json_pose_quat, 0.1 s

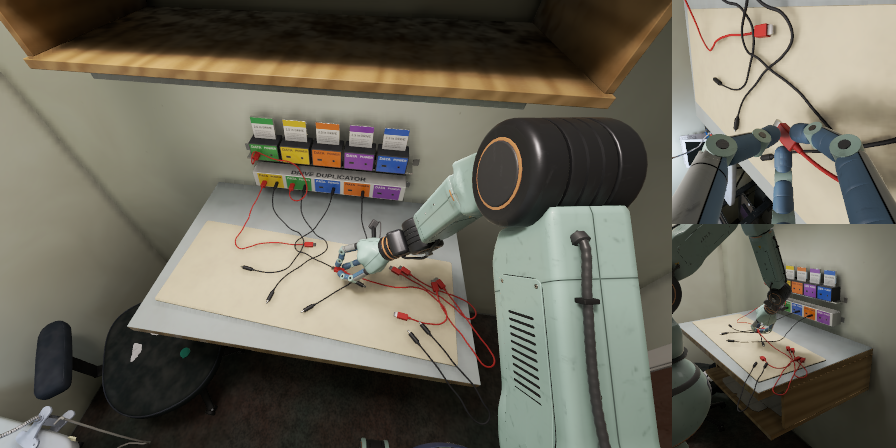R 447 259 892, 2 69 -73, -37 -67 -64, 13, tips 0 -13 147, 13 7 148, -14 7 148. Base. Head 8 50. Camera 46 221 1554, 64 9 -77, 14 -99 0
{"arm": {"position": [0.447, 0.259, 0.892], "rotation": [0.363, -0.912, 0.179, 0.062], "gripper": 0.013, "thumb": [0.000, -0.013, 0.147], "index": [0.013, 0.007, 0.148], "middle": [-0.014, 0.007, 0.148]}, "base": [0.000, 0.000, 0.000], "head": [0.141, 0.871]}

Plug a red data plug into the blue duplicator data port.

{"arm": {"position": [0.432, 0.295, 0.887], "rotation": [0.381, -0.917, 0.117, 0.029], "gripper": 0.000, "index": [0.002, 0.005, 0.143], "middle": [-0.003, 0.005, 0.143]}}
